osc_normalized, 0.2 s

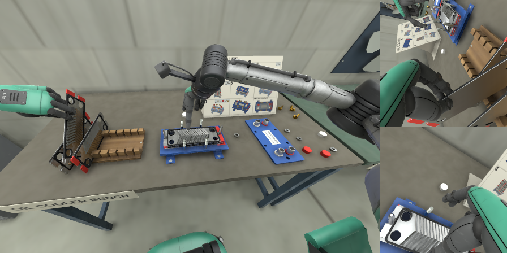R 479 -103 1006, -5 17 -98, 98 -17 -8, 96, tips 15 -10 123, 24 103 125, 6 103 126, -10 41 66, -22 39 60. L 541 283 1023, 57 -12 -81, 14 99 -5, 0, tips 16 -40 124, 24 -54 126, 7 -54 125, -10 -43 56, -22 -42 51. Base. Head -14 37. Camera 140 -21 1295, 69 -19 -70, -24 -97 3

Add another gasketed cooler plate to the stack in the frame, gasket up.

[0.072, 0.201, 0.169, 0.411, 0.189, -0.103, -1.00, 0.000, 0.000, 0.000, 0.000, 0.000, 0.000, 0.000, 0.000, 0.000, 0.000, 0.000, 0.000, 0.000, 0.000, 0.000, -0.029, 0.003, 0.212, -0.009, -0.145, 0.004, 0.99, 0.000, 0.000, 0.000, 0.000, 0.000, 0.000, 0.000, 0.000, 0.000, 0.000, 0.000, 0.000, 0.000, 0.000, 0.000, 0.000, 0.000, 0.000, 0.000, 0.000]
